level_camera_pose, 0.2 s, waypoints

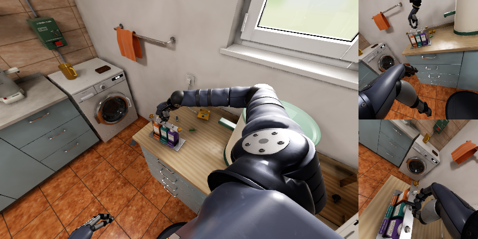R -85 576 543, 1 100 0, -70 0 71, 16, tips 15 31 124, 23 61 125, 6 62 125, -10 43 56, -22 42 50. L -262 633 20, 33 94 7, -7 10 -99, 96, tips 15 12 123, 21 -106 124, 4 -106 125, -13 -107 122, -28 -104 102. Base. Head -44 47. Camera 778, 0 73 68, 100 0 0
R479644386501600500430500571016t500500500i500500500m500500500r500500500l500500500 L434658255533594507493510401096t500500500i500500500m500500500r500500500l500500500 B500500500 E500500

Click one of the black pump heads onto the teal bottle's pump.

R479645386501600500429501571001t502525490i498488496m499486494
